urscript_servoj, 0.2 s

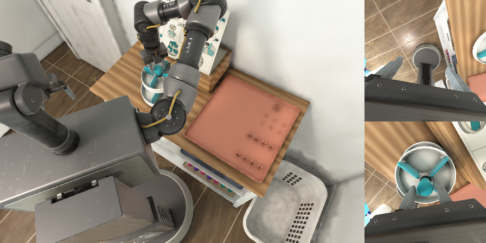R joints 121 43 -125 120 -68 13 -22, 458 -315 211, 0 0 -100, 9 -100 0, 48. L joints 122 18 -94 131 -74 27 -155, 371 110 312, 0 0 -100, 0 -100 0, 110. Torso joints 753. Base. Camera -242 -226 1003, 44 -11 -89, -35 -93 -6
servoj([2.1036, 0.7571, -2.1739, 2.0974, -1.1924, 0.2224, -0.3925]) # right
rq_move(144) # right
servoj([2.1343, 0.3227, -1.6428, 2.2873, -1.2853, 0.4697, -2.6977]) # left
rq_move(0) # left
set_torso([0.753])
set_base([0.000, 0.000, 0.0000])

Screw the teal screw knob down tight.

servoj([2.1163, 0.7500, -2.1969, 2.0982, -1.1759, 0.2248, -0.8346]) # right
servoj([2.1341, 0.3226, -1.6427, 2.2879, -1.2851, 0.4695, -2.6969]) # left
set_base([0.000, 0.000, -0.0001])
